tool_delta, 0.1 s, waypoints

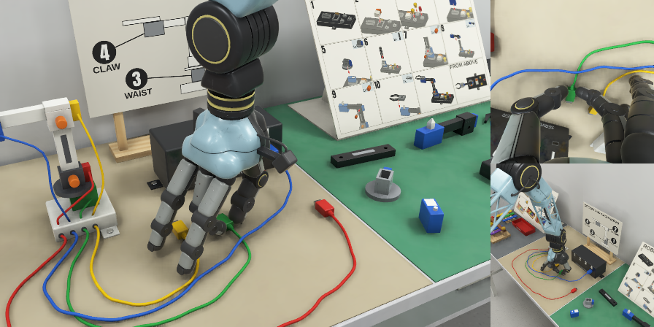R -34 442 612, -6 100 6, -68 0 -73, 12, tips 0 -19 175, 30 106 171, 0 16 177, -30 106 171. Camera 465, -1 50 87, 100 2 0

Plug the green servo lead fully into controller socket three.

R500499500500500500490t500521491i500493504m500468483r500493503
